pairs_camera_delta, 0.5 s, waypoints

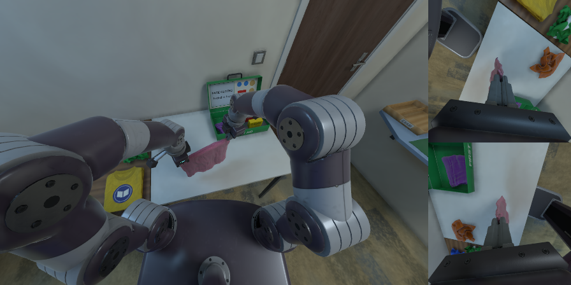R 71 -27 665, -9 45 89, 49 80 -36, 4. L -139 74 592, -8 44 89, -50 -79 35, 4. Base. Head 0 54. Camera 837, 0 -58 -82

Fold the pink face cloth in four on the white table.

R: position x=+0 y=+2 z=-4 rotation rx=+0.3 ry=+0.5 rz=+0.1 grip=+1 | L: position x=+0 y=+2 z=-4 rotation rx=+0.2 ry=+0.2 rz=+0.8 grip=+1 | head pan=-0.1 tilt=+0.0
